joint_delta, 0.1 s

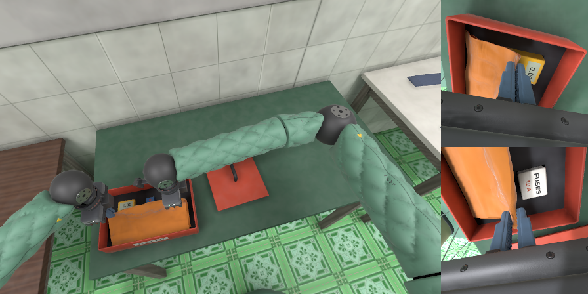R joints 86 7 -88 104 86 -92 10, 593 227 98, 0 0 -100, 100 -5 0, 10. L joints 96 78 -99 123 -91 87 -49, 604 444 98, 0 0 -100, 100 -5 0, 2. Torso joints 557. Base. Camera 305 137 801, 53 -12 -84, -26 -97 -3

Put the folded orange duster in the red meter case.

R496502487478491515477498 L486481495476489483495501 T501 B500500500
